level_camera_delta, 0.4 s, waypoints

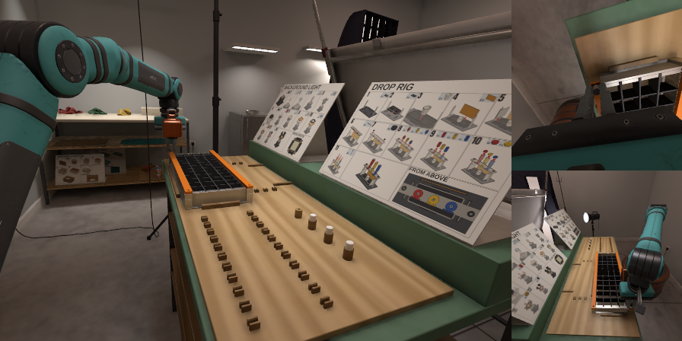R -324 222 1049, 0 100 1, 93 0 37, 12. Camera 299, 1 27 96, 100 -5 0

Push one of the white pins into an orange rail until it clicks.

R501514500499500500488
